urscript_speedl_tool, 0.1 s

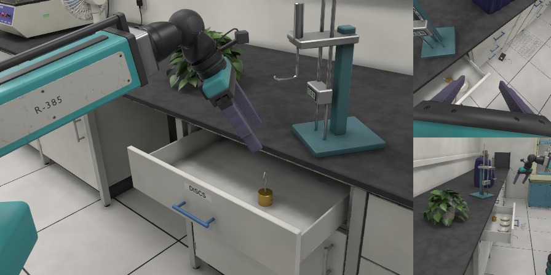R 79 428 849, 49 87 -2, -10 4 -99, 102. Camera 792, -3 45 89, 100 6 0

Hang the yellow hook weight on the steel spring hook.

speedl(in_tool([-0.112, -0.156, 0.150, 0.20, 0.08, -0.26]), a=5)
rq_move(62)
